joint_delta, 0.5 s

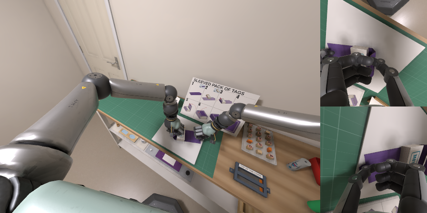R joints 90 41 -117 92 -47 14 50, 542 -157 24, -2 38 -93, -5 92 38, 0, tips 0 1 144, 23 11 108, 0 12 109, -23 11 108. L joints 89 19 -103 94 -68 0 78, 511 11 72, 1 -15 -99, -4 99 -15, 0, tips 0 -2 145, 23 -11 108, 0 -12 109, -23 -11 108. Torso joints 801. Base. Camera 135 15 670, 70 15 -70, 21 -98 0

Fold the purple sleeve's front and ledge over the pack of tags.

R498500499498500500500501t500493504i500500500m500500500r500500500 L422626559598603411568500t500502501i500500500m500500500r500500500 B500500500
